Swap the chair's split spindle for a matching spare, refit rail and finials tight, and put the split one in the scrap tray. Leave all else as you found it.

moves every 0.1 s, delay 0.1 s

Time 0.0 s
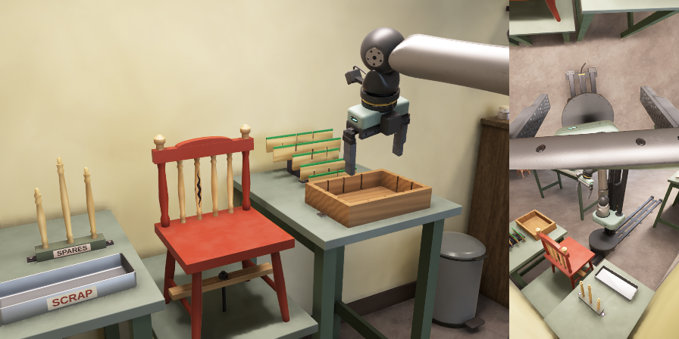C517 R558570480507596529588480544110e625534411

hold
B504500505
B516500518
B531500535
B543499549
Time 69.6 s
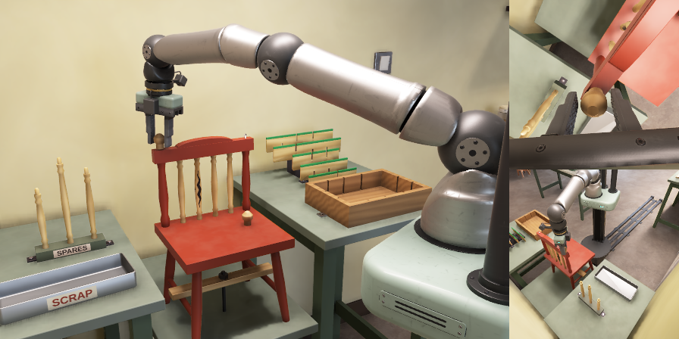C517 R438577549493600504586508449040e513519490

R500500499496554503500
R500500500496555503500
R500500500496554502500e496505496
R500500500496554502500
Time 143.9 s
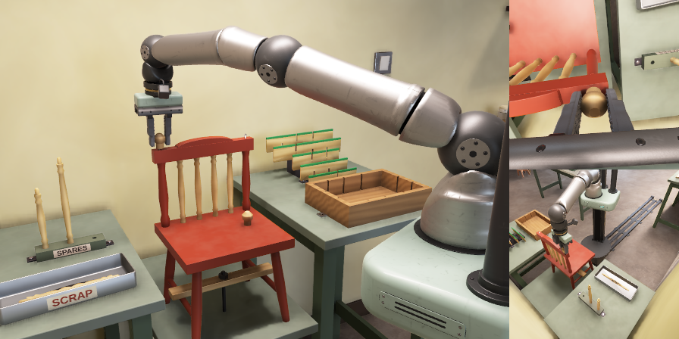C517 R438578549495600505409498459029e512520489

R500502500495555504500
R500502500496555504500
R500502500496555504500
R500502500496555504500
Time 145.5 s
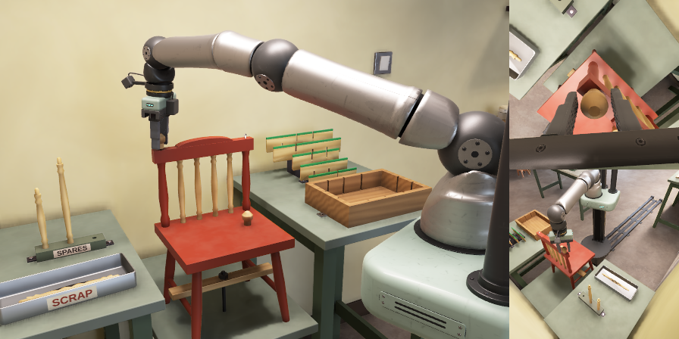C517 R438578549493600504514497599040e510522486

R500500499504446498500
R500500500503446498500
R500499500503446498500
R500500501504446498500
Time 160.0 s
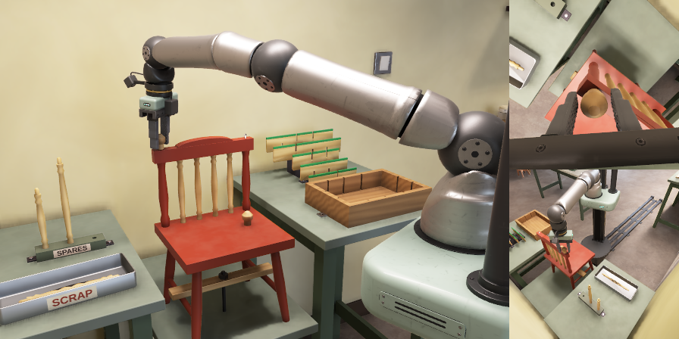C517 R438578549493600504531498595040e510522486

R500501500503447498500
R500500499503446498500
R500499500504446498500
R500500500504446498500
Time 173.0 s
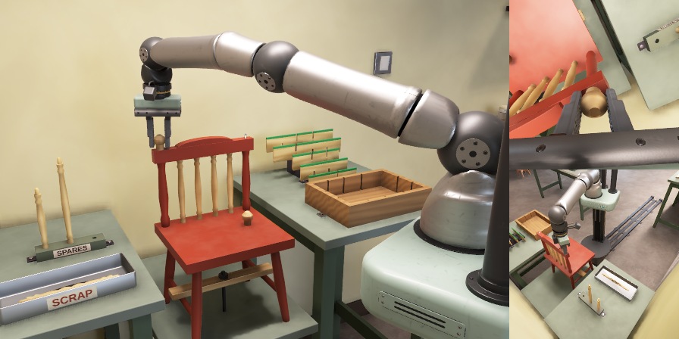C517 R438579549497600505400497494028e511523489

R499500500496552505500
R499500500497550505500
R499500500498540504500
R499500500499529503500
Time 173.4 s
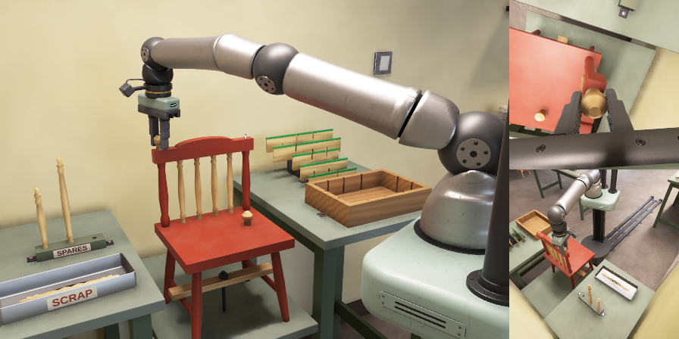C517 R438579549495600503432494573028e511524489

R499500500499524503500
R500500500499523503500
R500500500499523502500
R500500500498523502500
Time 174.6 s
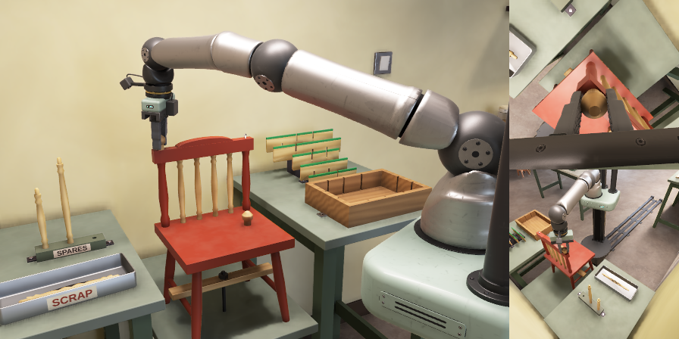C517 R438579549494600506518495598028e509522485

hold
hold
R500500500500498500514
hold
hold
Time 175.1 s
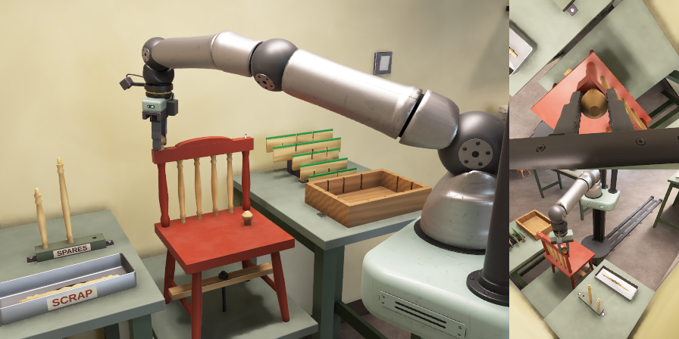C517 R438579549494600505516496599029e510522485

hold
R500494500501498500500
R500487500501497500500
R501475500501494501500
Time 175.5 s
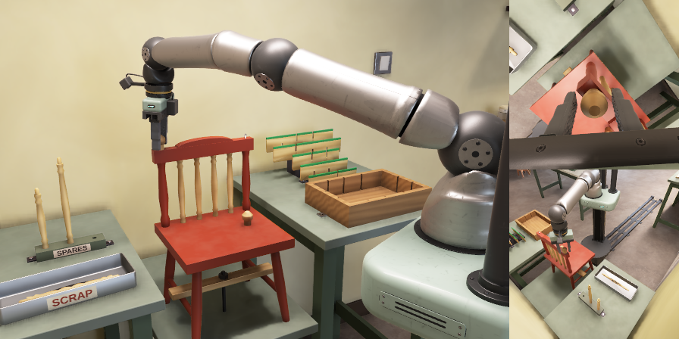C517 R438578549494600506514495599042e510521485

R505467501501491502500
R520474501501484501500
R536489501500478499503
R546498501500475498500
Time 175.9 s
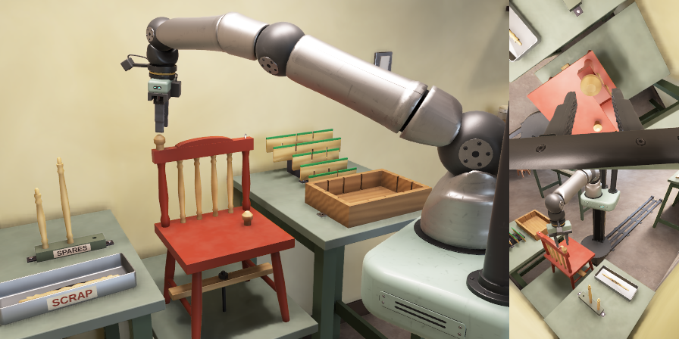C517 R442567549491599506499494600042e513512483

R549501502501472497500
R550501501501471497500
R550501501500471497503
R551502502500471497500
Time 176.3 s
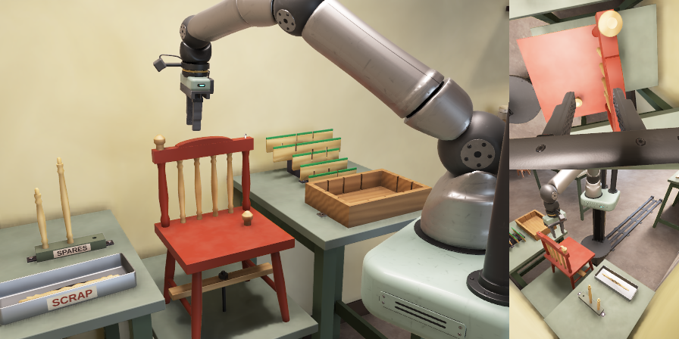C517 R463566549492600504458493591045e521494475

R550503502500472497500
R546510502500472497500e518483499
R540519502501471497500e513489502
R528531502501473497500
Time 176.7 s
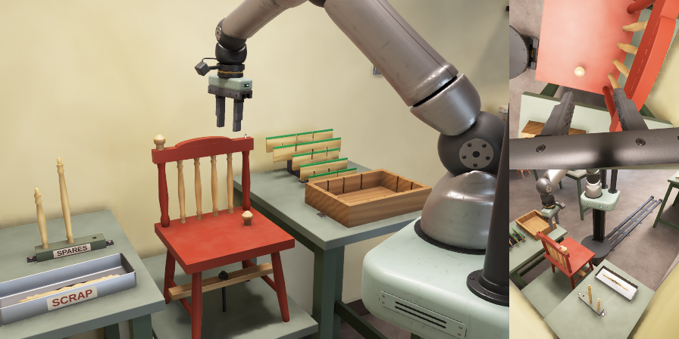C517 R485569549495600501424495564048e531483474

R518541501500476498500
R508548500500478498500
R503550500500480498500
R501550501500482499500
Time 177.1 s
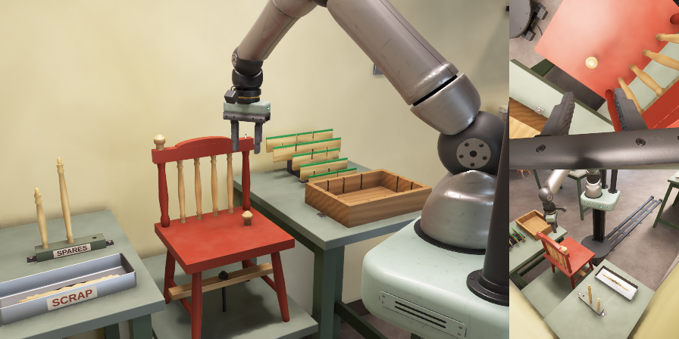C517 R494586550498600500405498531048e532484479

R500549501500482499500
R500546500501483499500
R500541500501485499500
R500530500500489500500
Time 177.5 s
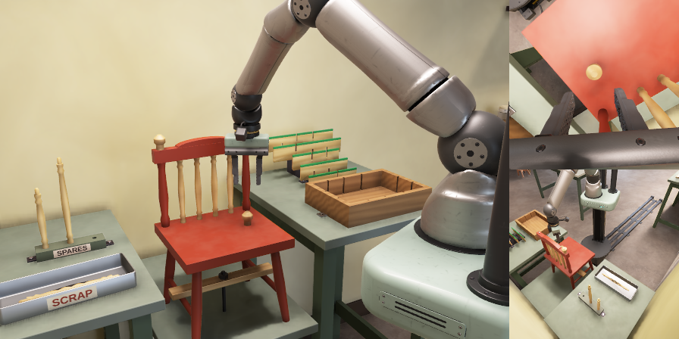C517 R494608550500600500400500503048e528493487

R500519500500494500500
R500509500500497500500
hold
hold
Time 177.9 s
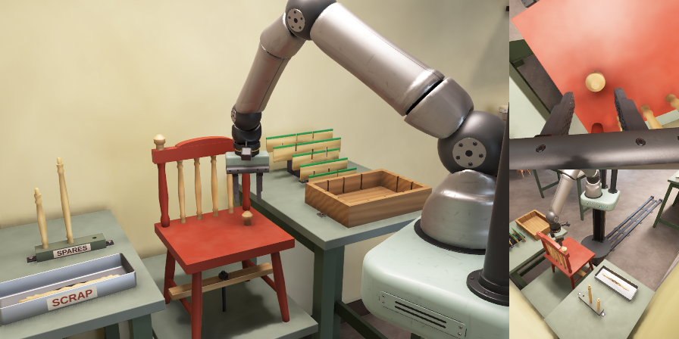C517 R494617550500600500400500491048e526498490

hold
R500504499
R500510498
R499517498
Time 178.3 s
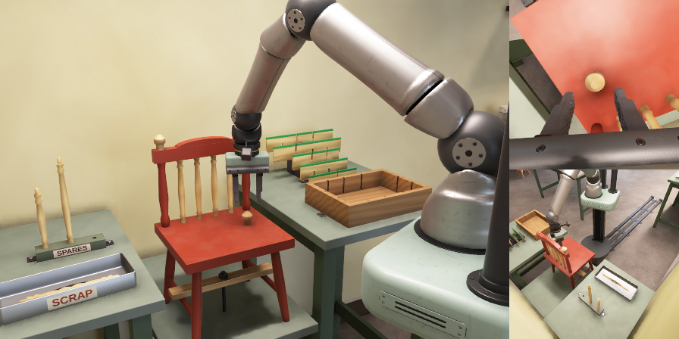C517 R494618550500600500400500492048e526498491

R499522499500500500497
R500523500
R500522500
R500517500
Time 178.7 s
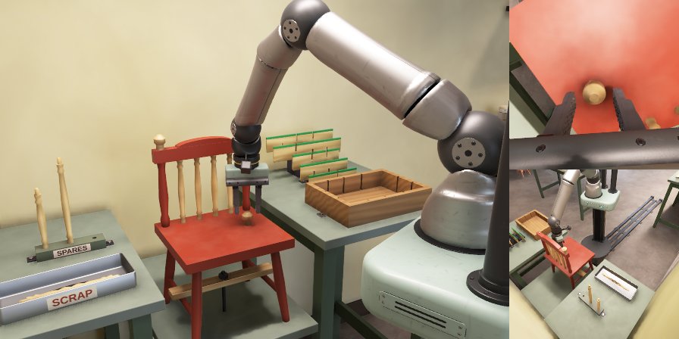C517 R494627549500600500400500492045e524504493

R500511500
R500505500
hold
R500501500
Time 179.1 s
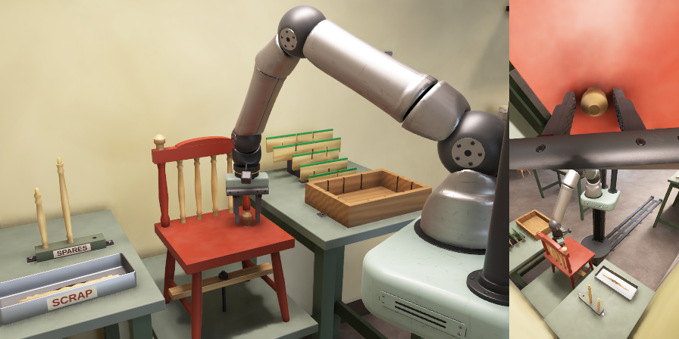C517 R494632549500600500400500491045e523507495

R500501500500500500460
R500500500500500500460
R500500500500500500464
hold
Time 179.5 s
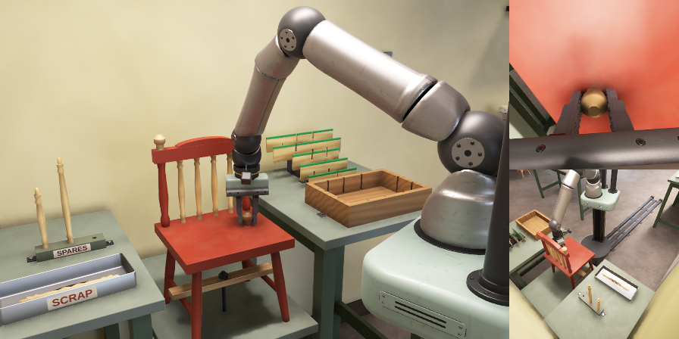C517 R494632549500600500400500491028e523507495

R500500500
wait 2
R500494500
R500485500
R500473500500498500500
R500462500500496500500
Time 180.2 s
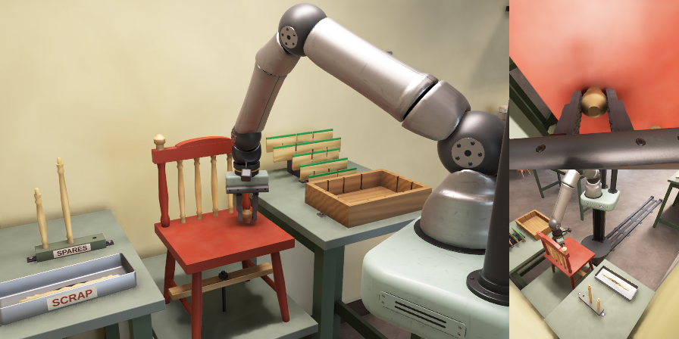C517 R494629549500600500400500492028e523505494

R500454499500491500500
R500450499500486500500e514472485
R500449500500483500500
R500449500500482500500
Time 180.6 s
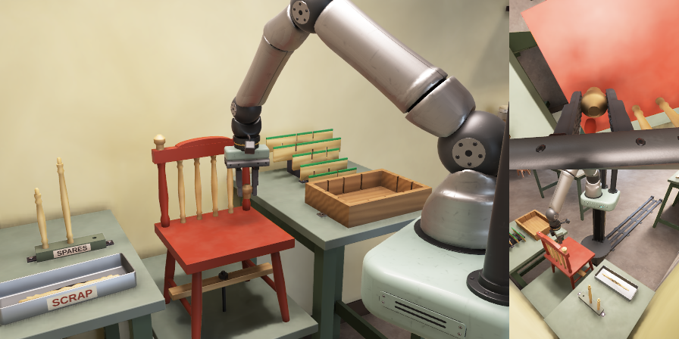C517 R494610549500600500402500478028e529493488

R500449501500482499500
R500449502500481499500
R499451509500479500500
R500455518500476500500
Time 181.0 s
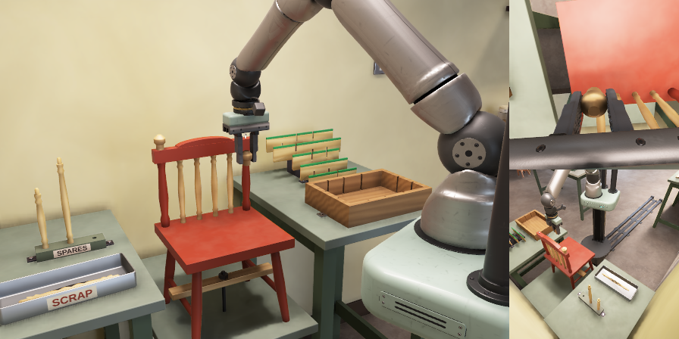C517 R494587549500600501413500451028e537483484

R498466530500473500500
R497478540499471500500
R497489544500473500500
R498496541500477500500
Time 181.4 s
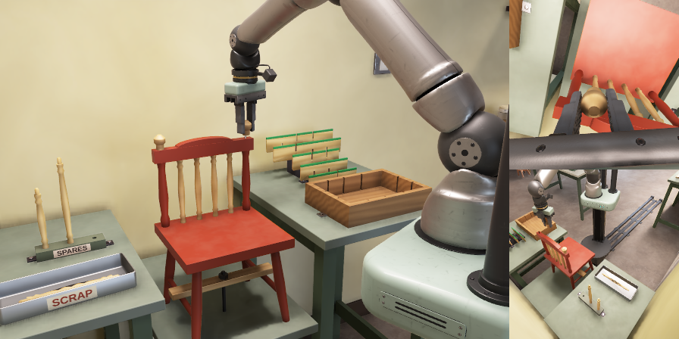C517 R493571562500600500439500421028e542484491

R498499529500484500500
R499500518501491500500
R499499508501496500500
hold
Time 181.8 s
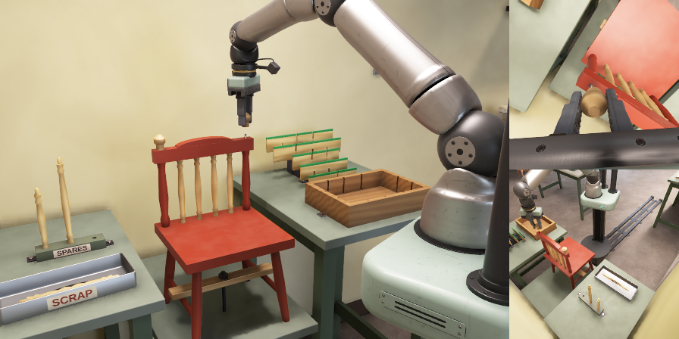C517 R493570575500600500460500408028e541493501

hold
hold
R500505500
R500510501
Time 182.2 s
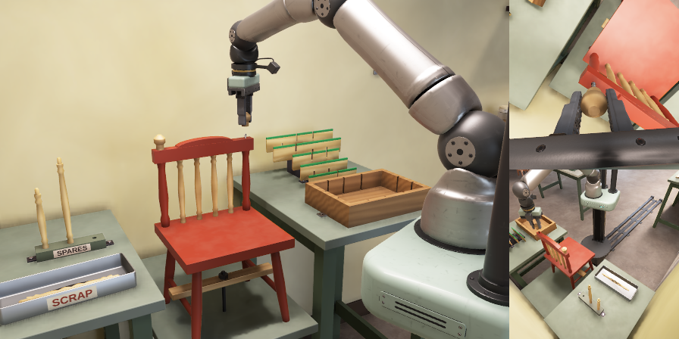C517 R493570576500600500462500407028e541493501

R500512500
R500511500
R500509500
R500508500
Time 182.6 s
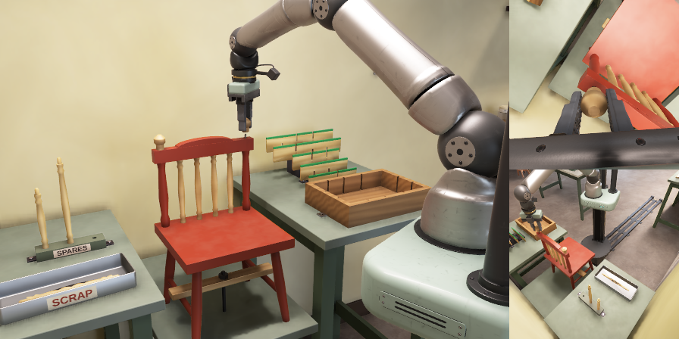C517 R493575576500600500462500407028e540494502

R500507500
R500507500
hold
hold
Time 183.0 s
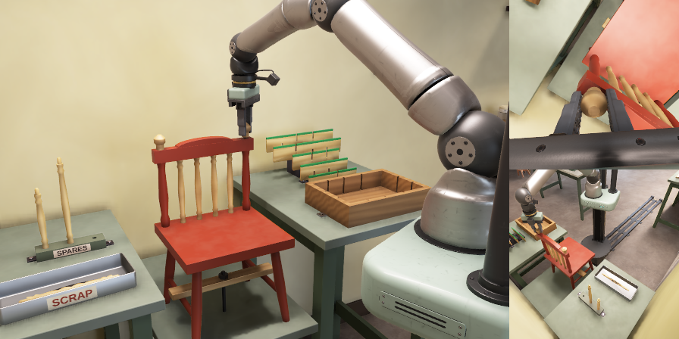C517 R493578576500600500462500407028e540495503

R500502500500521500500
R500502500500543500500
R500502500500550500500
R500502500500551501500
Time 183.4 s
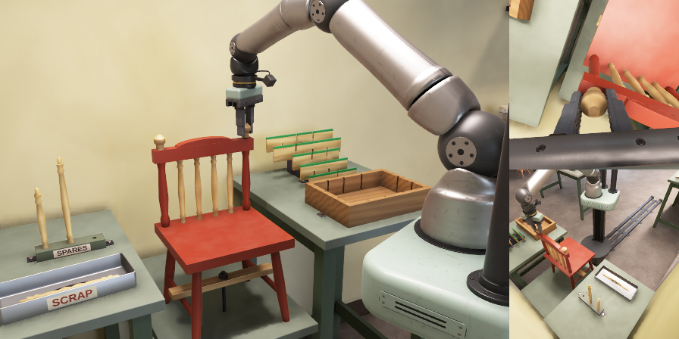C517 R493578576500600500435500424028e538496502

R500502500500551501500
R500502500500551501500e488504492
R499502500500551501500
R499502499500551501500
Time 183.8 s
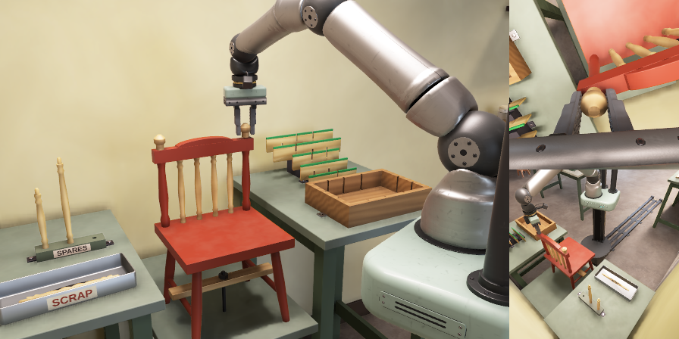C517 R493578576500600500400500490028e534497499

R499502500500551501500
R499502500500551501500
R499502500500551501500
R499502500500551501500
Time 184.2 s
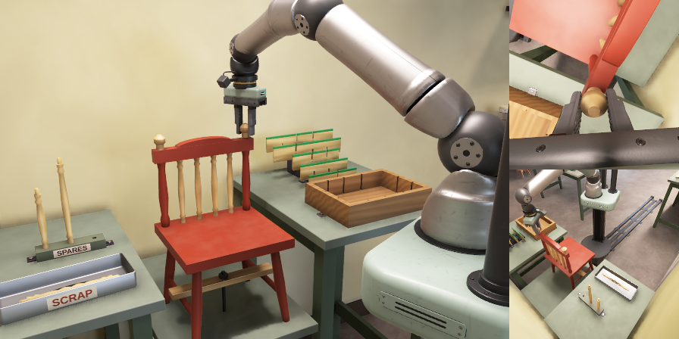C517 R493578576500600500422500562028e530499496

R499502500501551501500
R499502500501551501500
R498502500501551501500
R498502500501551501500
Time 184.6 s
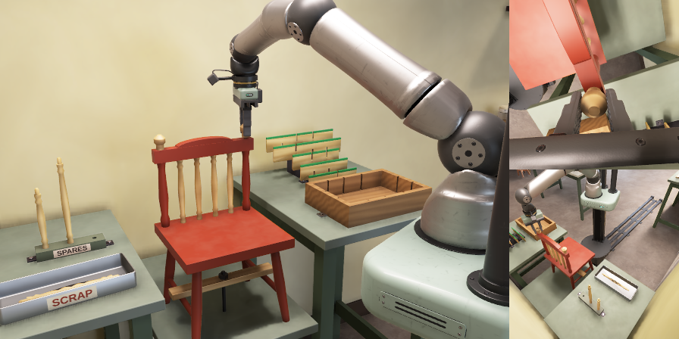C517 R493578576500600500487500599028e527501494

R499502500501551501500e488508493
R499502500500548500511
R499502501500530500500
R499501501501510500500
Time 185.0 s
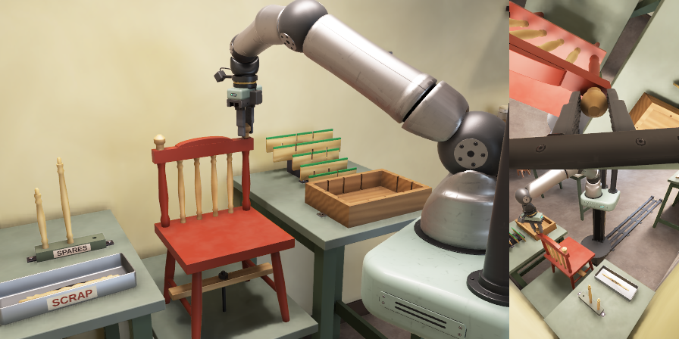C517 R493578576500600499559500581039e522504492

hold
R500500500501496500500
R500500501500477500500
R500500500500457500500
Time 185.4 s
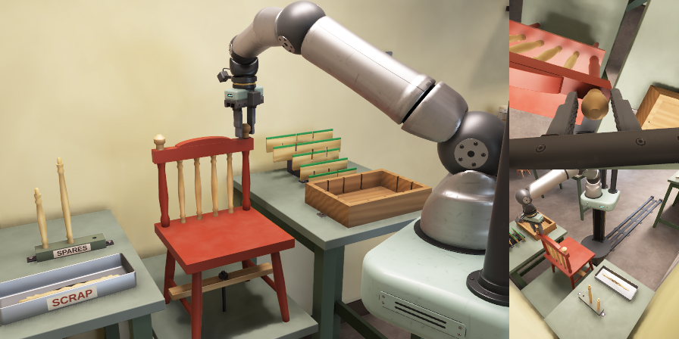C517 R493578576500600500564500577039e522505492

R500500500500448500500
R500499499500445500500
R500499500500445500500
R500500500500446500500
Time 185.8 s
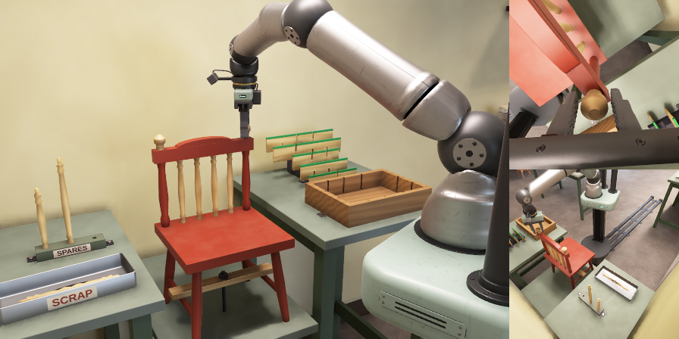C517 R493578576500600500496500600039e526501494

R500500501500446500500
R500500500500446500500
R500499500500446500500
R501500500500446500500e507496504
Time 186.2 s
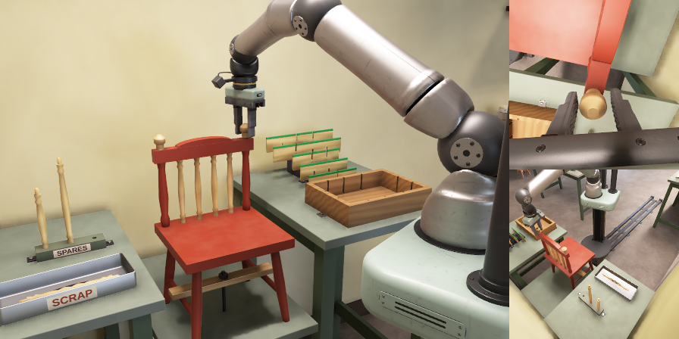C517 R493578576500600500423500564039e530499496

R500500500500445500500
R500500500500445500500
R500499500501446500500
R500500500501446500500
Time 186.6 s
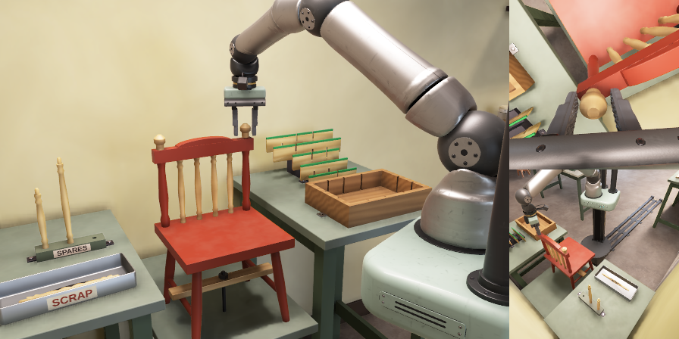C517 R493578576500600500401500485039e534497499

R500500500500446499500
R500500500500446499500
R500500500500446500500
R500500500500446500500
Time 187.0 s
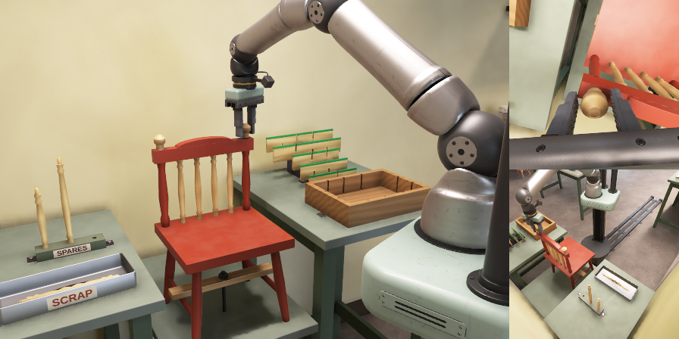C517 R493578576500600500444500417039e539495502

R500500500500446500500
R500500500500446500500
R501500500500446500500
R500500500501446500500
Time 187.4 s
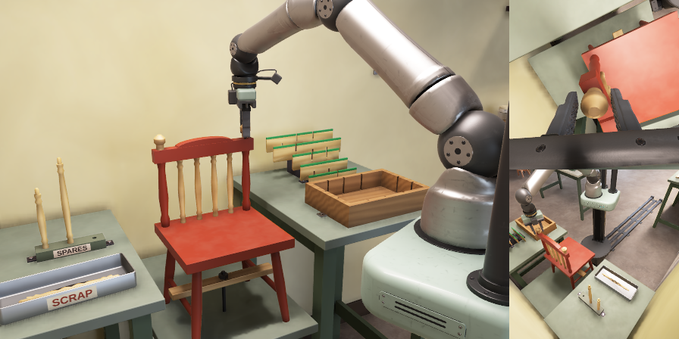C517 R493578576500600500524500403039e544495505

R500500500501445500500
R500500500500445499500
R500500500500446499500e506502505
R500500500500446500500
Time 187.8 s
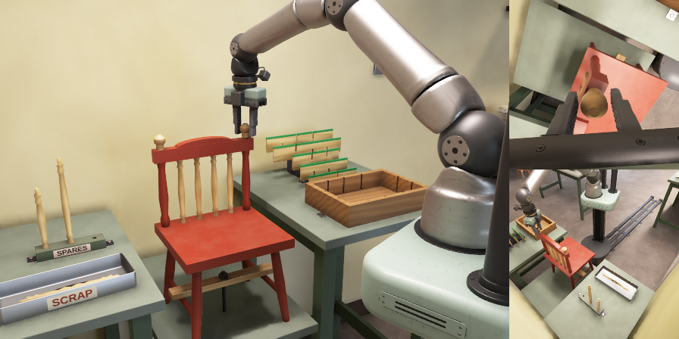C517 R493578576500600500588500453039e548495508

R500500499500446500500
R501500501500450500500
R500500500500469500500
R499500500500489500500
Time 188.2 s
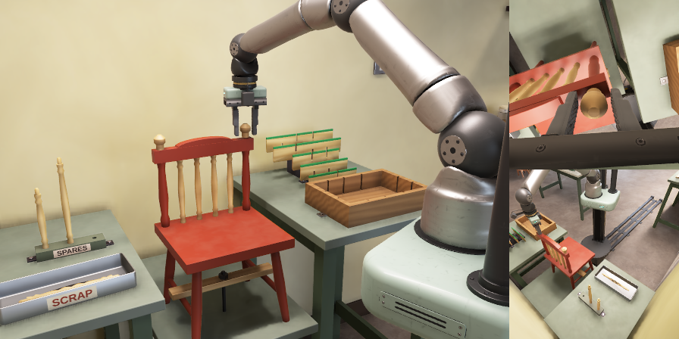C517 R493578576500600500595500531039e552496511

hold
R500500500500501500461
hold
hold
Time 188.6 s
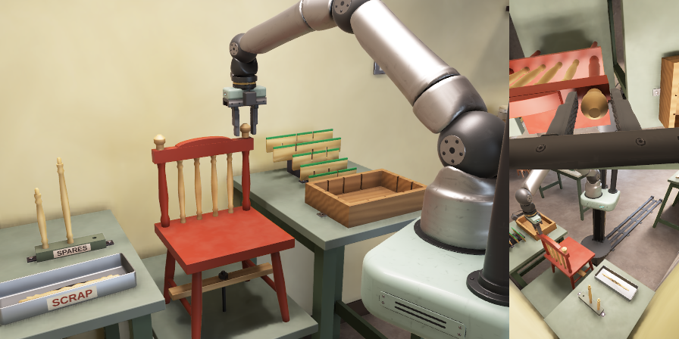C517 R493578576500600500592500540037e552496512

hold
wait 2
R500500500500523500500
R500500500500546501500
R500500500500553501500
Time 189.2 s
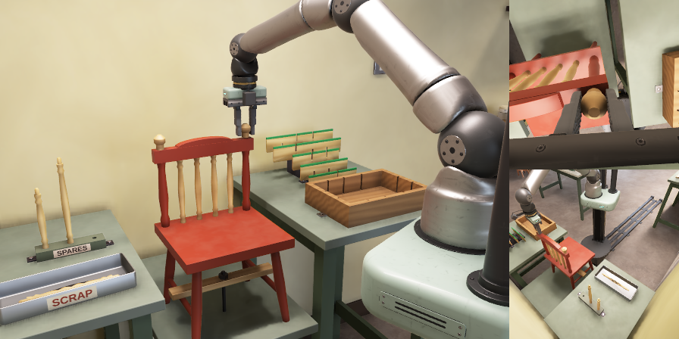C517 R493578576500600500597500526028e551496511

R500500500500554501500
R500500500500555501500
R500500500500555501500
R500500500500554501500
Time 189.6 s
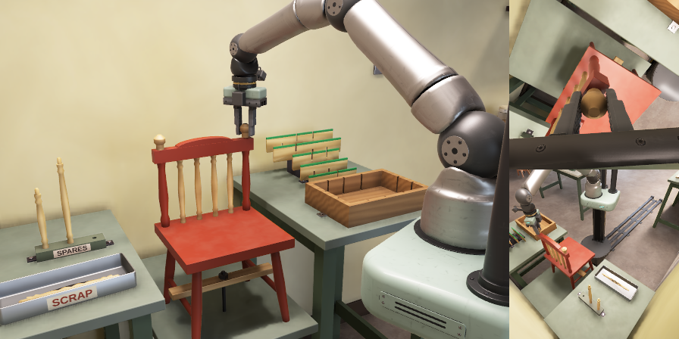C517 R493578576500600500590500456028e547495508

R499500500500554501500
R499500500500554501500
R499500500500554501500
R499500500500555500500e488501490
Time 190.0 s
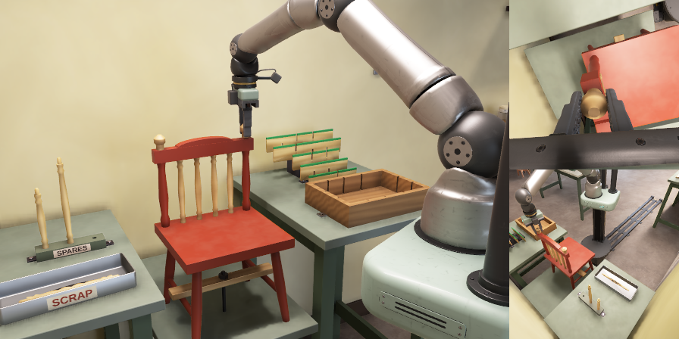C517 R493578576500600500517500402028e543495505

R500500500500555500500
R499500500501554500500
R500500500500554500500
R500500500500554501500
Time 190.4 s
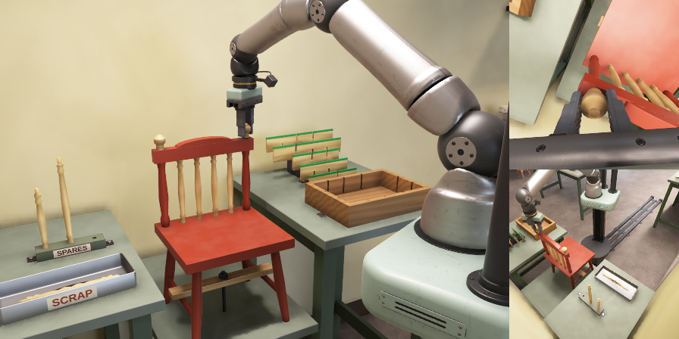C517 R493578576500600500439500421028e538496501

R500500500500554500500
R500500500500555500500
R499500500500555501500
R500500500500554500500
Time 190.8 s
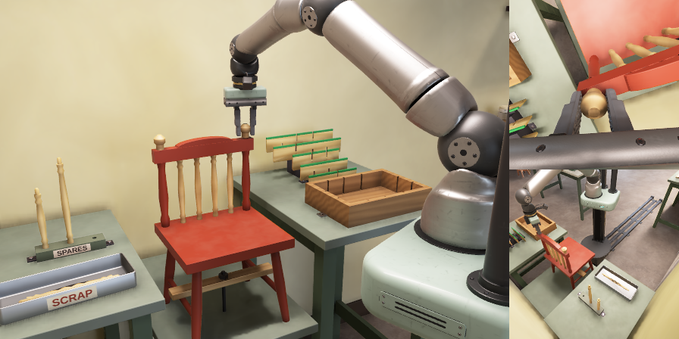C517 R493578576500600500400500493028e534497499

R500500500500554500500
R500500500500554501500e488506492
R500500500500554500500
R500500500500555500500
